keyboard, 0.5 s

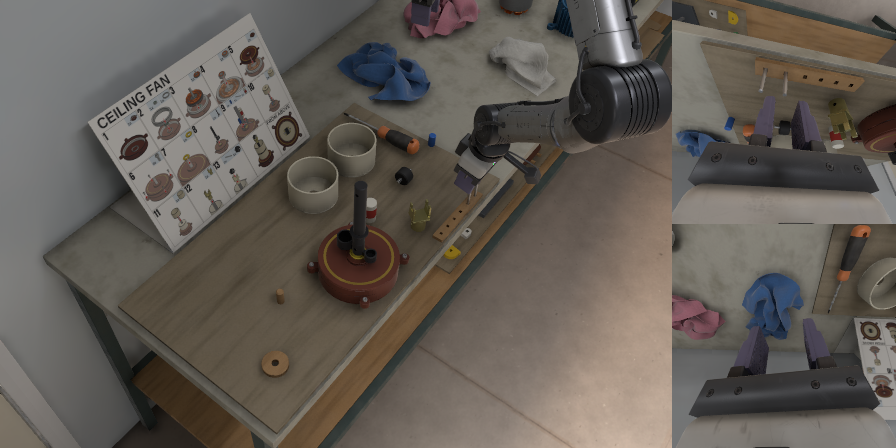R 187 857 1273, 0 100 0, -42 0 -91, 45. L 263 1019 943, -16 98 13, -62 0 -78, 24. Base. Camera 1105, 0 78 63, 100 0 0

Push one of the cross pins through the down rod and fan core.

L> a1 f3 w1 i8 j11 x6
